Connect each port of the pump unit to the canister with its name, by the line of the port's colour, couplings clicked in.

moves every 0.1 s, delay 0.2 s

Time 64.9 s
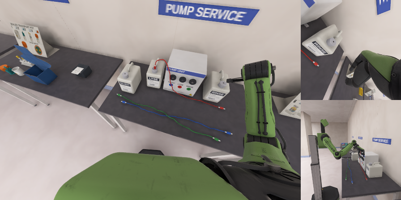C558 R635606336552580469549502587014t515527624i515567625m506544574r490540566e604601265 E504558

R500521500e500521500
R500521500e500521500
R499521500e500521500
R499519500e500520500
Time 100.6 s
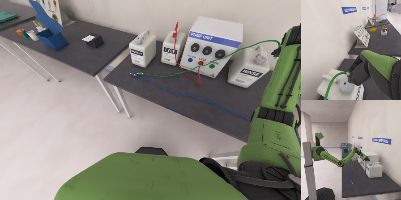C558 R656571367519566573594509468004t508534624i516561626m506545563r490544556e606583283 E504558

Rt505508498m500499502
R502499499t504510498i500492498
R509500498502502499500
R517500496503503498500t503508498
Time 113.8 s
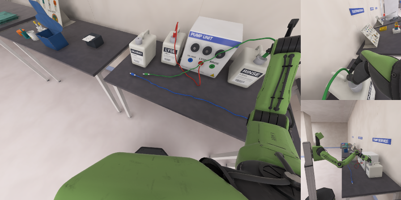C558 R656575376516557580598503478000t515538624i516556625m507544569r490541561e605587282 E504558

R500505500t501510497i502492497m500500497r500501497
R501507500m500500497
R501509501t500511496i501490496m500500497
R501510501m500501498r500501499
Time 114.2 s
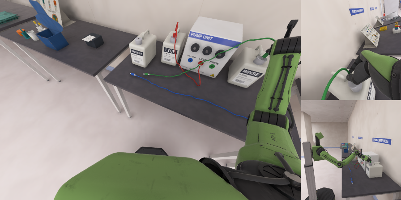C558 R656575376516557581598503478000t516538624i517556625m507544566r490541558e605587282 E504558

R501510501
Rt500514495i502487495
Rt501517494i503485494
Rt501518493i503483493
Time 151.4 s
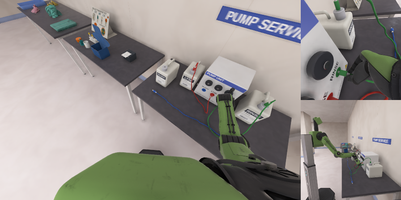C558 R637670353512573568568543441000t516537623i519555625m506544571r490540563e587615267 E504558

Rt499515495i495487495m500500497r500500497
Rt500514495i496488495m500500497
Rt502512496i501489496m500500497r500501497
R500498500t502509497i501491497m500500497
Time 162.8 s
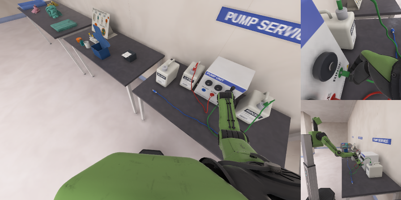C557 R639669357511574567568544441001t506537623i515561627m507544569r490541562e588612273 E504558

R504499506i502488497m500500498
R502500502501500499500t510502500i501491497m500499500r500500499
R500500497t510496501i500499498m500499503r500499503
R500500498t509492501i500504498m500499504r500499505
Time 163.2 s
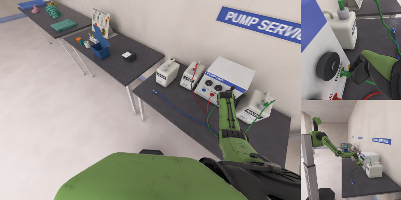C558 R639669356511573567568544441001t506536623i515561627m507544568r490541561e588613272 E504558

R501500499t508493501i499506499m500499503
Rt507494501i499506500m499500502
R499500499501501500500t503498500i500503500m499501502
R496501497503504501500t501500500i500501500
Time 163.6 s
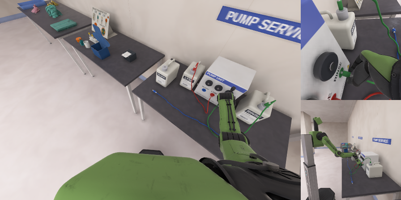C558 R639669355511573567568543442011t515528625i515565625m507543573r490540566e588613270 E504558

R494502495505507502500t499501500i500499500
R495502495506509502500i500499500
R496502497507509502500
R497502498507509502500
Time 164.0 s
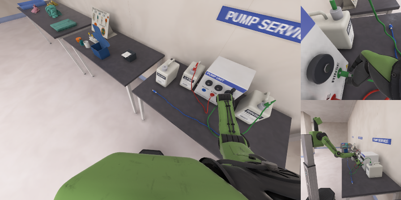C558 R637670353516569571562549439012t515528625i515566625m506544574r490540566e587615267 E504558

R497501498506508502500
R498500499503505502500
R499500499501502501500
R499500500
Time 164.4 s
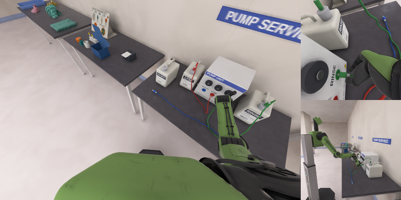C558 R636670352522563574553556436011t515528625i515566625m506544574r490540566e587616265 E504558

hold
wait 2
Rt500506500i500495500
hold
Rt500506500i500495500
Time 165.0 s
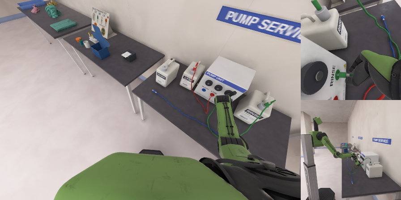C558 R636670352522563574553556436010t515529625i515565625m506544574r490540566e587616265 E504558

Rt500504499i500496499
Rt501516494i502484494m500500498r500501498
Rt503527488i505475488m500500497r500500497
Rt503527487i505475488m500500497r500500497
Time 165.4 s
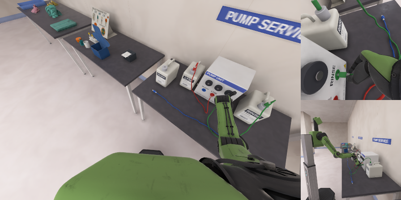C558 R636670352522563574553556436000t515537624i516557624m506544574r490540565e587616265 E504558

Rt503529486i505474487m500500497r500500497
Rm500500497r500500497
Rt503527488i505476488m500500497r500500497
Rt502523490i504479490m500500497r500500497
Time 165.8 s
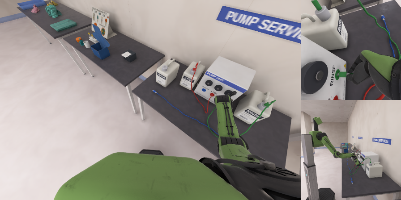C558 R636670352522563574553556436000t516538624i517556624m506544570r490540561e587616265 E504558

Rt502519493i503483493m500500497r500501497
Rt501516495i502486495m500500497
R501499500t501513496i502489496m500500497r500501498
R501499501t501511497i502491497m500500497r500501498
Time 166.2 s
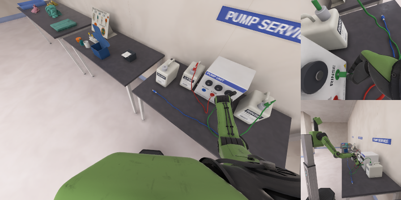C558 R636670352522563574553556436000t516538624i516556624m506544566r490541558e587616265 E504558

R502499502t500508497i501493498
R503499504t500506498i500495499r500501500
R504499505t500504499i500497499m500500501r500500501
R504500505t501503499i500497499m500500503r500500503
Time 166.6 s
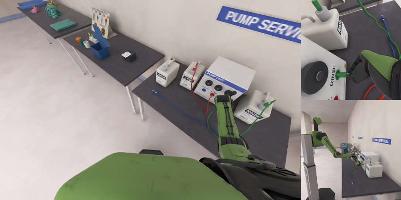C558 R637670353522563574553556436000t514538624i516557625m506544563r490542556e587616266 E504558

Rt502502500i500498499m500500504r500499504
Rt503501500m500499504r500499504
Ri500498500m500499504r500499503
Rt503501500r500499503
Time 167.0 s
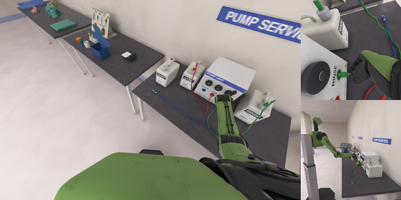C558 R637670354522563574553556436000t512538624i516558625m506544567r490541560e587615267 E504558

Rt503506498i501493498m500500502
Rt504513496i502487495m500501500r500500499
R501501503t505516495i503484494m500500497r500500497
hold
R502500504i503484494m500500497r500500497
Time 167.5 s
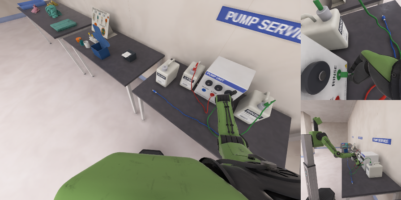C558 R637670354522563574553556436000t512539624i516557625m506544569r490541561e587615267 E504558

R503500505t504514495i502485494m500500497r500501497
R504500507t504512496i502487495m500500497
R505500508t504510497i502488496m500500497r500501498
R506500509t505509497i502489496m500501498r500501499
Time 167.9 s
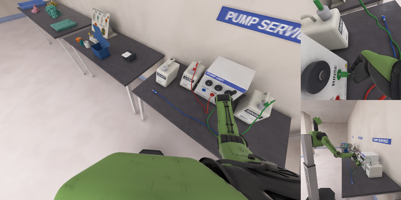C558 R638670354522564574553556436000t511539624i516557625m506544565r490541557e587615268 E504558

R506499510
R507499510t505508498i502490497m500501499r499501499
Rt505510497i502487496
Rt506513496i503484495
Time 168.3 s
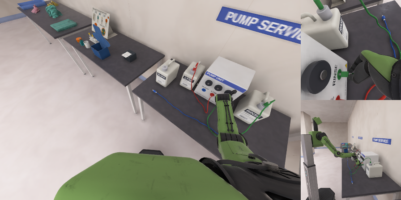C557 R638670355522564573552556436000t511540623i516558625m506545563r490543556e587614270 E504558

Ri503484494
Rt506512496
Rt505509497i502487495
R506498509i502488496
R506496509i502487496
R507496509t506512496i503483494
R507495509t506513496
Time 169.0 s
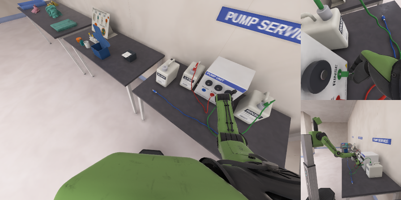C557 R638670355522564573552556435000t510541623i516559626m506545563r489543556e587614270 E504558

Rt506512496
R507496510i503483494
Rt506510497i503484495
Rt506509497i503485495
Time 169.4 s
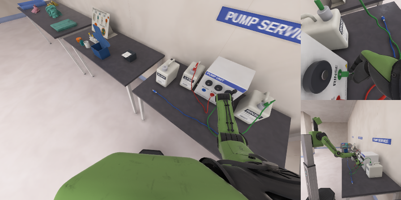C557 R638669355522565573552555435000t510542623i516559626m506545563r489543556e587614270 E504558

hold
Rt505507498i502486496
R507496510t506506498i502487496
Ri502488496
R508495511t506503499i502490497m500500501r500500501
R508495512m500500502
R508495513m500499503r501499502
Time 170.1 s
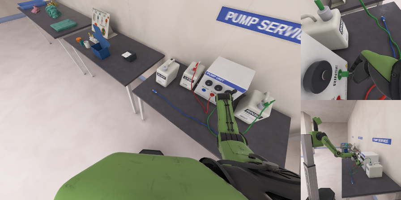C557 R638669355522565573552555435000t510542622i515560626m506545563r489543556e587614270 E504558

R509495513m500499503r501499503
R509495513m500499503
Rm500500503r500499503
Rt506503500
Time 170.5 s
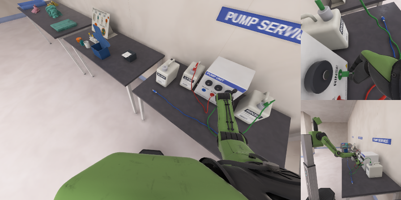C557 R639669356522565573552555435000t510542622i515561626m507544566r490542559e587614271 E504558

hold
Rm500500501r500500501
hold
R509496513
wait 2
R508494513
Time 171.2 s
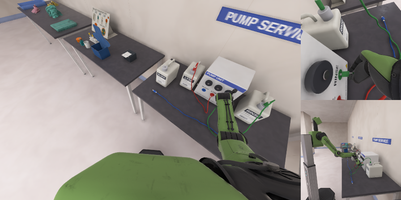C557 R639669356522565573552555435000t510543622i515562626m507544569r490541561e587614272 E504558

R508493514
R508492514
R508491513
R507493514
hold
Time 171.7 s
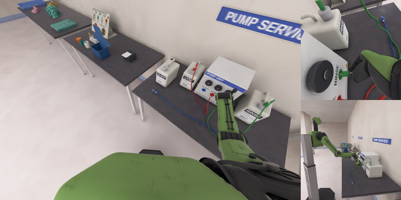C557 R638668356522565573552555435000t510544622i515563626m507544569r490541561e587614272 E504558

R505497514
R504499511
R505500510r500500499
R506500509502499499500m500500499
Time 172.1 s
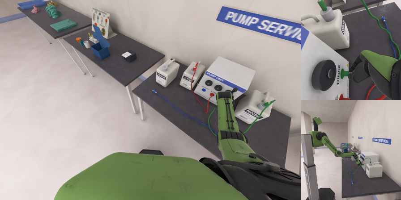C557 R639668357522565573552556435000t512543623i515562626m507544569r490541561e587613272 E504558

R506499509
R506498509
hold
hold
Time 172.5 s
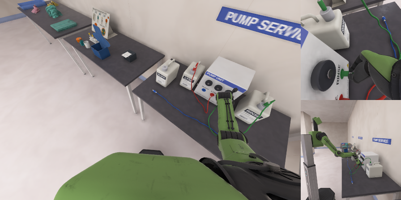C557 R639668357522565573552556435000t512542623i515562626m507544568r490541560e587613272 E504558

R504498506
R502499504
R500500501
R498500499t503505498i502487496
R498501498
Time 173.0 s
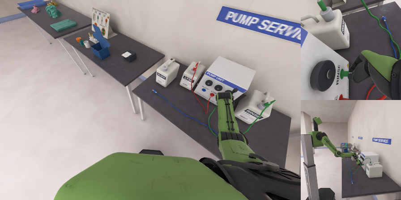C558 R638668356522564574552556436000t513542623i515561626m507544568r490541560e587614269 E504558

R497501497t502508497i502486495m500500498r500501498
R496500496500500500500t502510497i502486495m500500497
R496500496t502512496i502485495r500501498
R496500496500500500500
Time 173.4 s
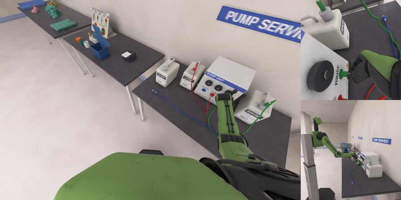C558 R637669354522563574553556436000t515540623i516558626m507544567r490542559e587615267 E504558

Rt502514495i503484494m500501498r500501498
R497500497t501512496i502487495
Rt501509497i502490496m500501498
Rt500508498i501492497r500500499
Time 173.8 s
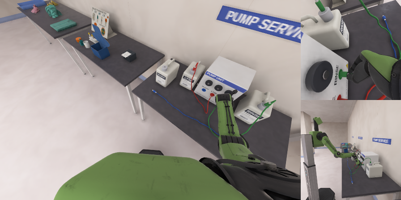C558 R637668354523563575553556437000t515539624i516557626m507545564r490543557e586615266 E504558

R500502499t500503498i501496498m500500502r500499501
R502504500t499495500i499504500m500497505r500499505
Rt500489500i499509500m499499509r500496507
R501501501t500489500i499510500m499499505r500498507
R501501501i499507500m500500503r500499505
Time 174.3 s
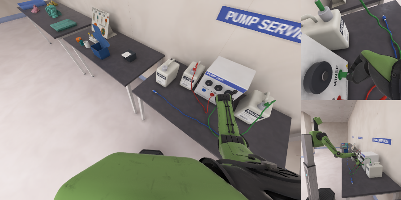C558 R638669354522563574553556436000t515536624i516558625m507543567r490542560e587615267 E504558

R500499499t500497500m500500502
R497493494500500499500
R496486488500501498500m500500502
R494480482499501497500m500500502
